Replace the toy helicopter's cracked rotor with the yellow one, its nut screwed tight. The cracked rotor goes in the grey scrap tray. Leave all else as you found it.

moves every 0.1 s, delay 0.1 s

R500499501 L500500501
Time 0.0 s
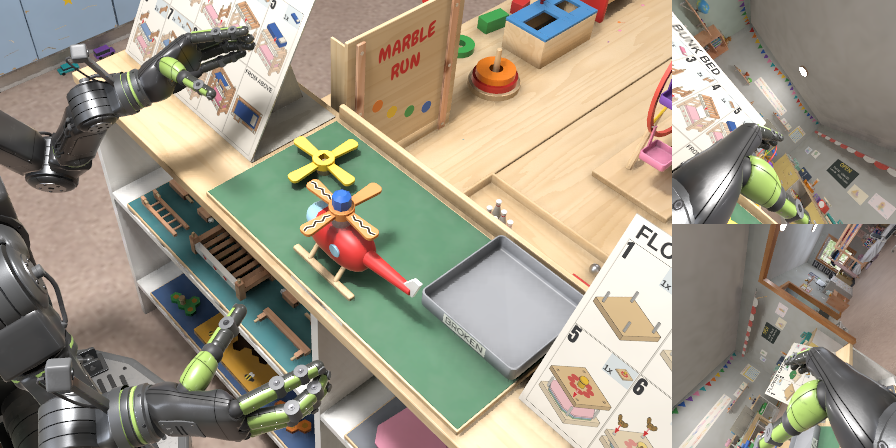C547 R484674374568483572571489430096t515488623i521606624m504606625r487607622l472604602e435760377 L459684505589482459464525410096t515512623i521394624m504394625r487393622l472396602e372760531

R500497501 L500498501
R500493501e500494500 L500494501e500494500
R500487501e499488501 L500487501e500488500
R499482501e499482502 L499482501e499482499
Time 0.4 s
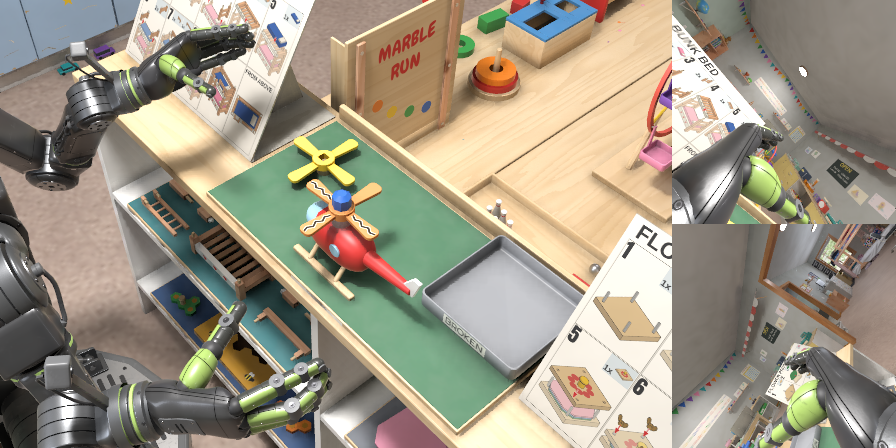C547 R484671374568483572571489430096t515488623i521606624m504606625r487607622l472604602e435757377 L460681505589482459464525410096t515512623i521394624m504394625r487393622l472396602e372757532

R499477501e501479499 L499478501e501479500
R500472501e503475495 L500473501e506476501
R500473501e503475495 L500473501e506476500
R500477501e501478499 L500477501e502478500
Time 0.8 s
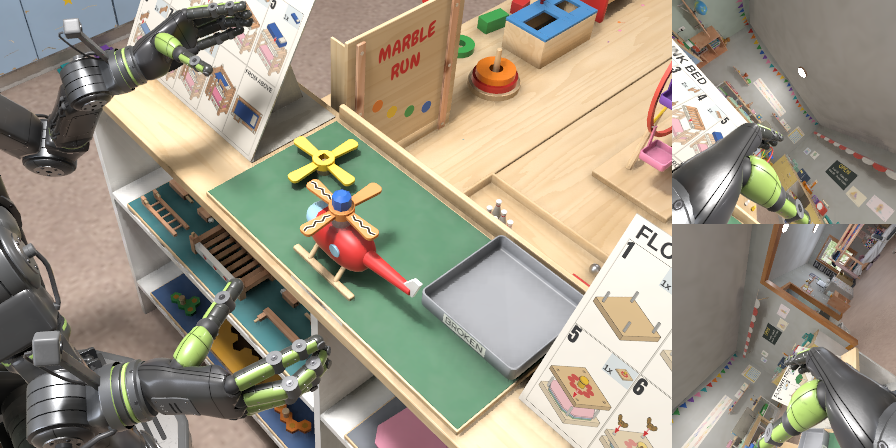C547 R484660374568483572571489430096t515488623i521606624m504606625r487607622l472604602e436747375 L460670505589482459464525410096t515512623i521394624m504394625r487393622l472396602e374748532

R500479502e499480501 L499479501e500480500
R499480502e499481502 L499481501e499480499
R499479501e499480501 L500480501e499480499
R499478501e500479500 L500479501e500479500
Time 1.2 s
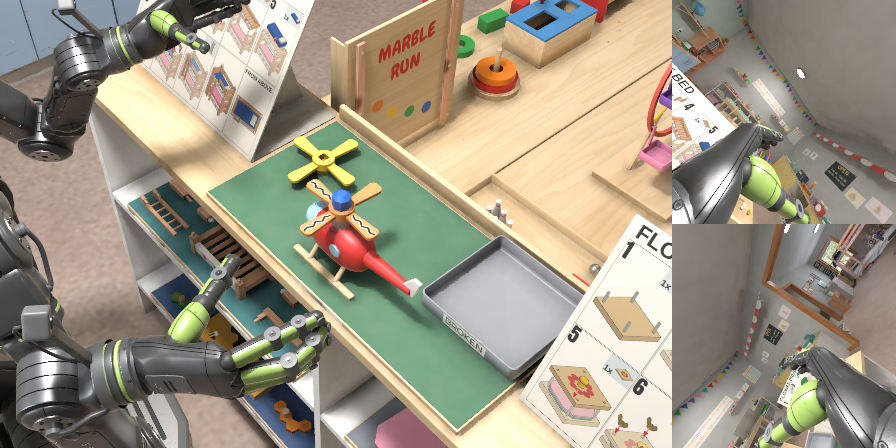C547 R484651374568483572571489430096t515488623i521606624m504606625r487607622l472604602e436738376 L460660505589482459464525410096t515512623i521394624m504394625r487393622l472396602e374739532

R500478501e500479499 L499478501e501479500
R500480501e500480501 L499480501e499480500
R500480501e499480501 L500480501e499480499
R499478501e500479500 L500479501e500479499
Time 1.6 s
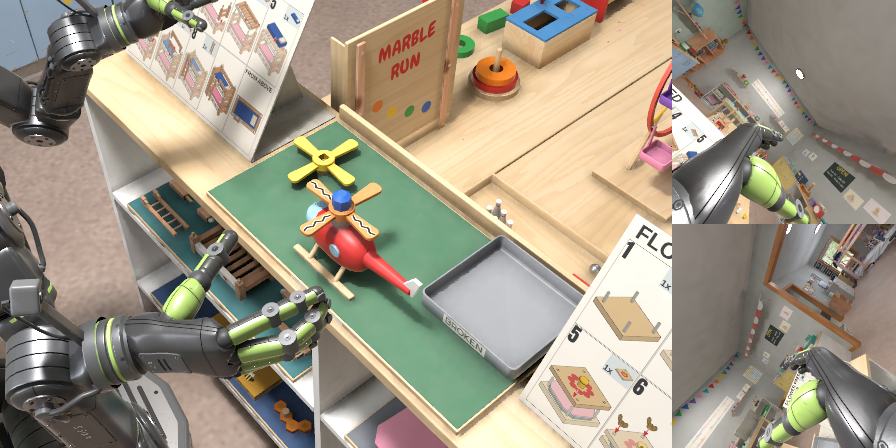C547 R484643374568483572571489430096t515488623i521606624m504606625r487607622l472604602e436729376 L460653505589482459464525410096t515512623i521394624m504394625r487393622l472396602e374730532

R499477501e500479500 L499478501e500479500
R499477501e500478500 L499478501e500479500
R499478501e500479500 L499478501e500479500
R499479501e499480501 L499480501e499480499
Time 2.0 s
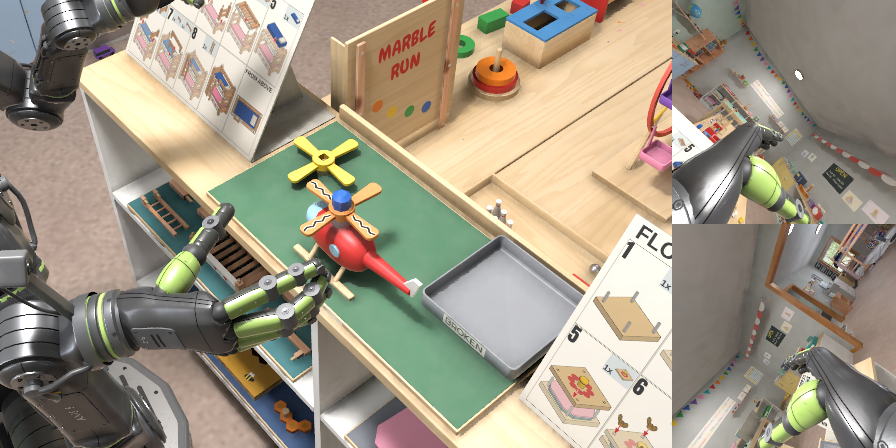C547 R484634374568483572571489430096t515488623i521606624m504606625r487607622l472604602e436720375 L460643505589482459464525410096t515512623i521394624m504394625r487393622l472396602e374721532

R499483501e497483505 L499483501e495482499
R499489501e496488507 L499489501e494486499
R499494501e498495504
hold
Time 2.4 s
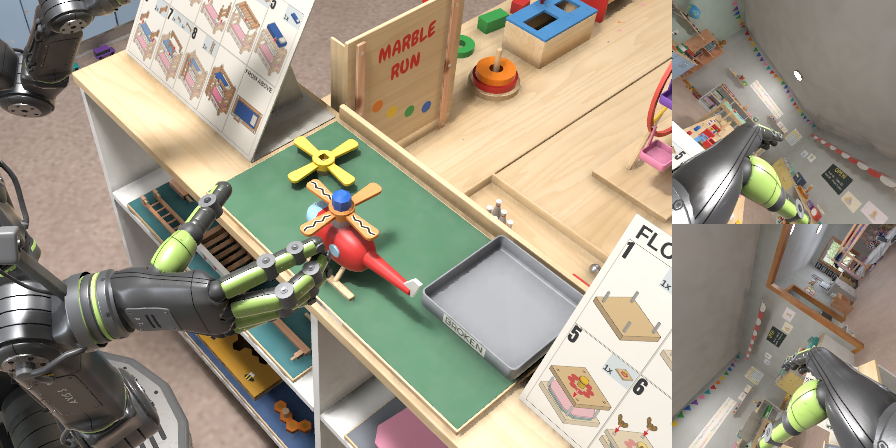C547 R484629375568483572571489430096t515488623i521606624m504606625r487607622l472604602e435715378 L460639506589482459464525410096t515512623i521394624m504394625r487393622l472396602e372715531

hold
hold
hold
hold
B502494500
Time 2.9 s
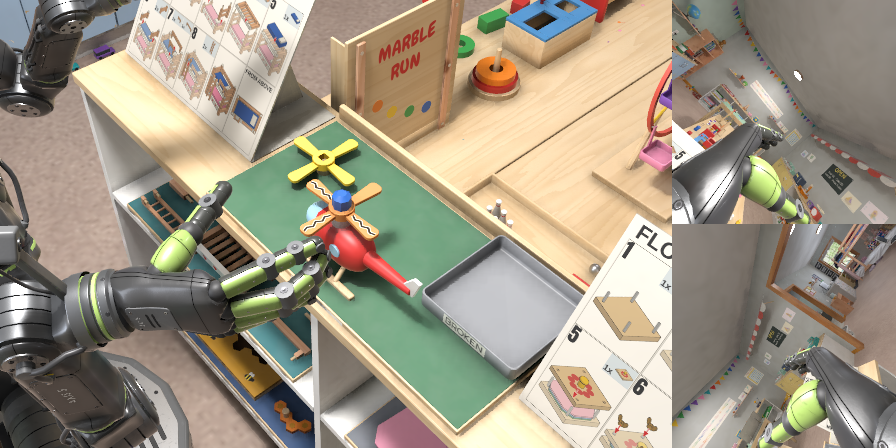C547 R484629374568483572571489430096t515488623i521606624m504606625r487607622l472604602e435715377 L460639506589482459464525410096t515512623i521394624m504394625r487393622l472396602e372715531

B505483500
B508472499
B511461499
B514453499
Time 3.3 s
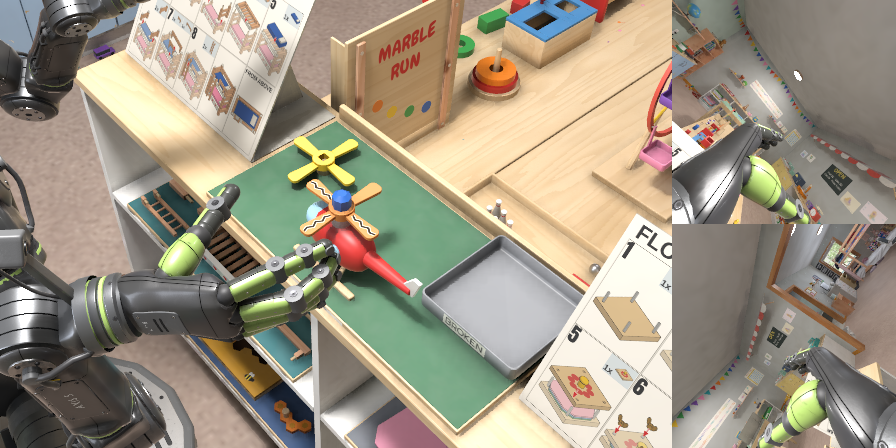C547 R490628369568483571571489430096t515488623i521606624m504606625r487607622l472604602e443715369 L465639500589482459464525410096t515512623i521394624m504394625r487393622l472396602e381715524

B516447499
R501500500 B517444499
B517443499
B516445499
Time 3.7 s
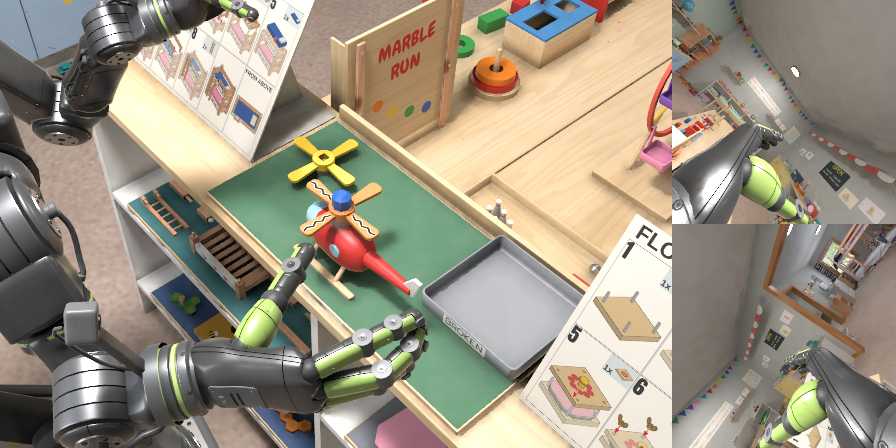C547 R508629351568483571571489430096t515488623i521606624m504606625r487607622l472604602e461715352 L484639483589482459463525410096t515512623i521394624m504394625r487393622l472396602e399715507

B514450499
B512457500
B510466500
B507477500
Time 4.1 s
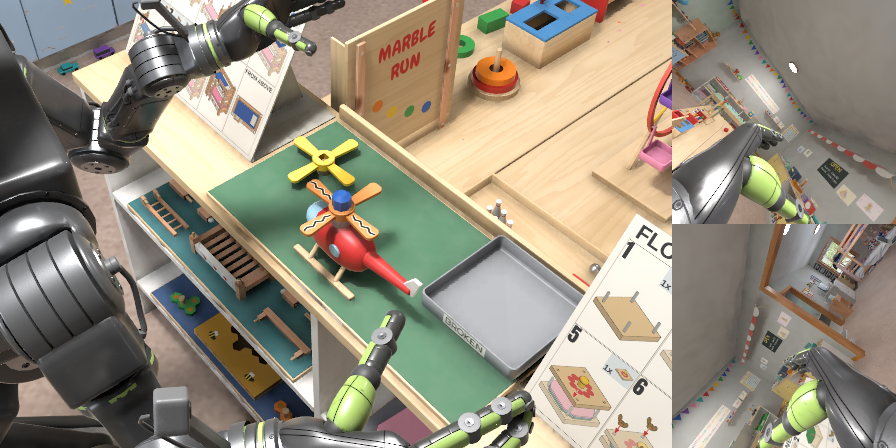C547 R524629336568483571571489430096t515488623i521606624m504606625r487607622l472604602e475715339 L500639467589483458463525411096t515512623i521394624m504394625r487393622l472396602e412715493

B503489499
hold
hold
hold
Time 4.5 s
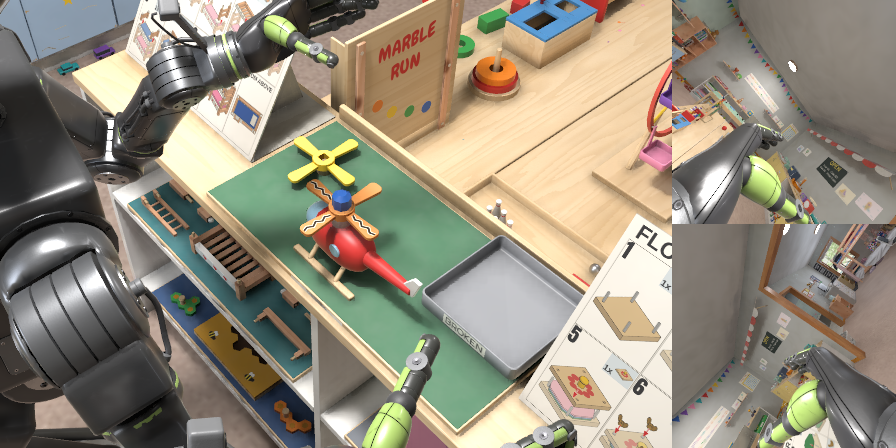C547 R526629334568483571570489430096t515488623i521606624m504606625r487607622l472604602e477715336 L502639465589482458463525411096t515512623i521394624m504394625r487393622l472396602e414715492

hold
hold
hold
hold
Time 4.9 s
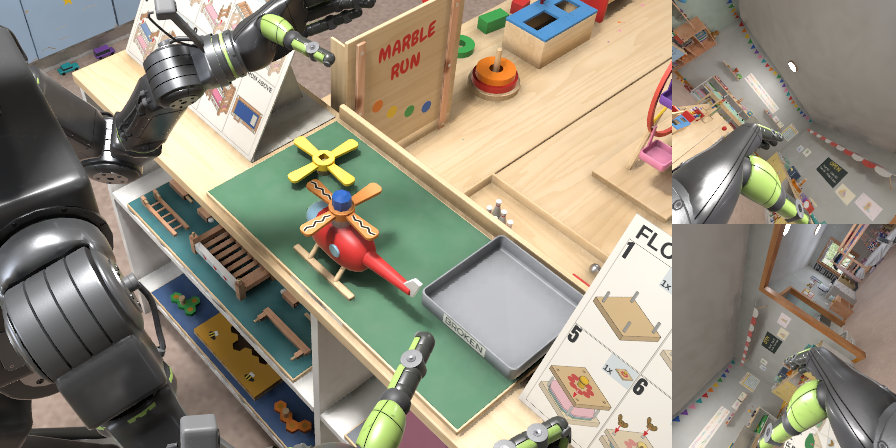C547 R526629333568483571570489430096t515488623i521606624m504606625r487607622l472604602e476715337 L503639464589482458463525411096t515512623i521394624m504394625r487393622l472396602e415715491

hold
hold
Li499500500m500510500r500504501
Li497500500m500534493r500524499l501512505
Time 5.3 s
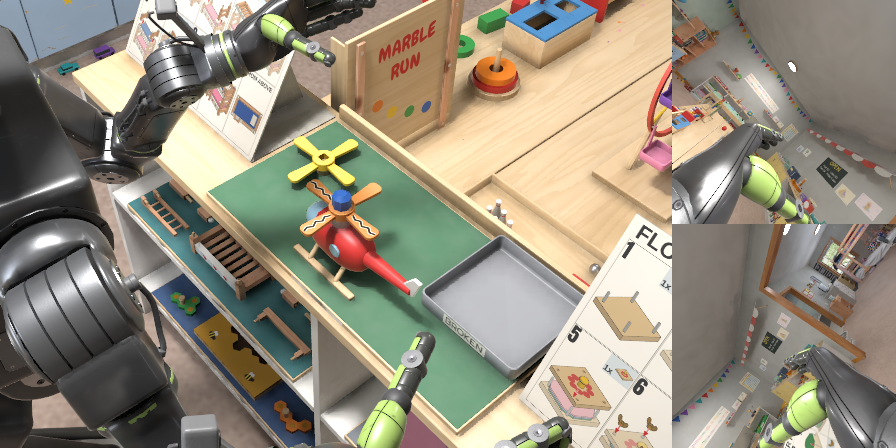C547 R526629333568483571570489430096t515488623i521606624m504606625r487607622l472604602e477715337 L502639465589482458463525411096t515512623i521394624m504394625r487393622l472396602e415715491

Li495500500m501555471r501558481l505543504
Li495500500m502550457r502560455l507563481
Lm502528461r502540450l505551457
Lm501509479r502512466l503524457
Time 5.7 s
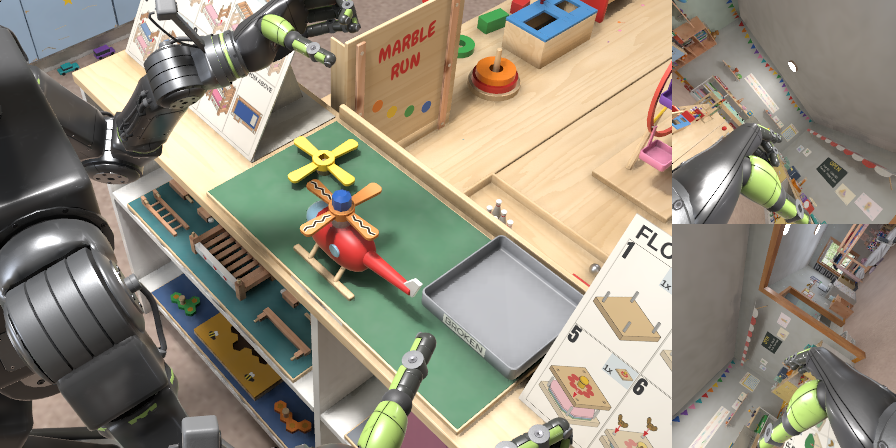C547 R526629333568483571570489430096t515488623i521606624m504606625r487607622l472604602e477715337 L502639465589482458463525411073t515512623i516395624m505452591r489456592l477451598e415715491

Lm501502492
Lm500501494l501499491
Lr500500498
Lm500500497r500500498l500499497
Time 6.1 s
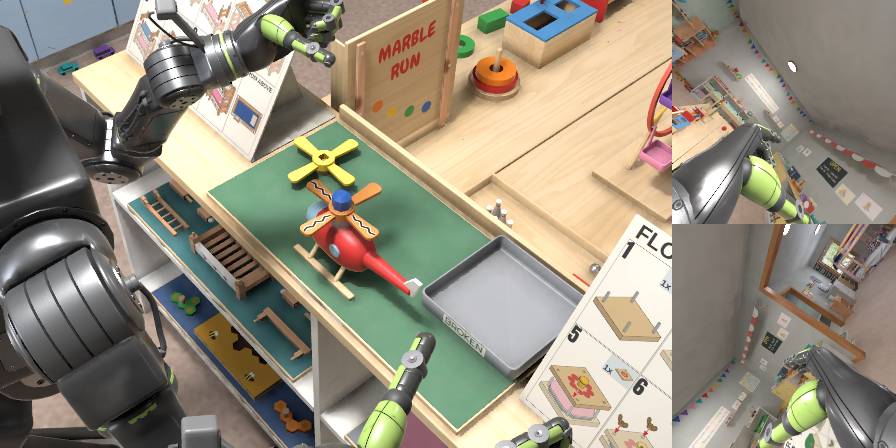C547 R526629333568483571570489430096t515488623i521606624m504606625r487607622l472604602e477715337 L502639465589482458463525411072t515512623i515395624m506457576r490460570l479462562e415715491

Lr500500498
Lr500500498
R500499501 Lr500500498
R501498504500498500500
R502496508499497499500
